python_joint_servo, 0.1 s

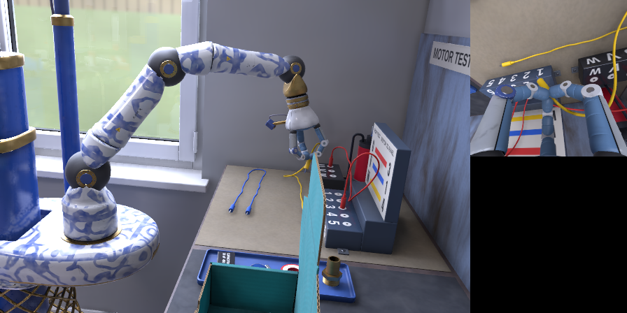R joints -19 30 0 66 -11 70 -22, 630 149 130, 29 -9 -95, 70 70 15, 2, tips 0 -7 130, 9 4 133, -9 3 133. Torso joints 335. Base. Camera 530 -1001 496, -9 95 -31, 99 11 6
arm.servo_j([-0.330, 0.524, 0.002, 1.149, -0.191, 1.222, -0.389])
arm.gripper.move(0.002)
arm.move_thumb(0.000, -0.007, 0.130)
arm.move_index(0.009, 0.004, 0.133)
arm.move_middle(-0.009, 0.003, 0.133)
torso.move(0.335)
base.move(0.000, 0.000, 0.000)

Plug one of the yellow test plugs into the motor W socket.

arm.servo_j([-0.392, 0.519, -0.023, 1.180, -0.170, 1.076, -0.145])
arm.gripper.move(0.000)
arm.move_thumb(0.000, -0.005, 0.129)
arm.move_index(0.000, 0.000, 0.126)
arm.move_middle(0.001, 0.000, 0.127)
